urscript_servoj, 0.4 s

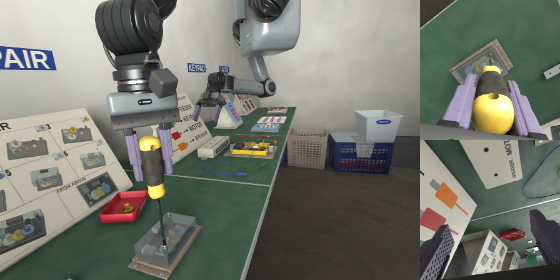R joints -24 4 -33 128 -18 -70 -7, 292 50 160, 35 51 -79, -82 58 0, 94. L joints -56 125 -13 71 -20 37 44, 393 701 191, 0 -1 -100, 94 35 -1, 36. Torso joints 513. Base. Camera 309 1042 320, -3 -97 -25, -100 5 -7
servoj([-0.4223, 0.0712, -0.5762, 2.2369, -0.3105, -1.2187, -0.1256]) # right
rq_move(0) # right
servoj([-0.9726, 2.1824, -0.2196, 1.2434, -0.3430, 0.6500, 0.7711]) # left
rq_move(158) # left
set_torso([0.513])
set_base([0.000, 0.000, 0.0000])

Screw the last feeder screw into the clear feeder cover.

servoj([-0.4257, 0.0698, -0.5722, 2.2403, -0.3152, -1.2208, -0.1258]) # right
servoj([-1.0232, 2.2927, -0.3967, 1.2692, -0.0343, 0.6511, 0.0656]) # left
rq_move(255) # left
set_base([0.000, 0.000, 0.0002])
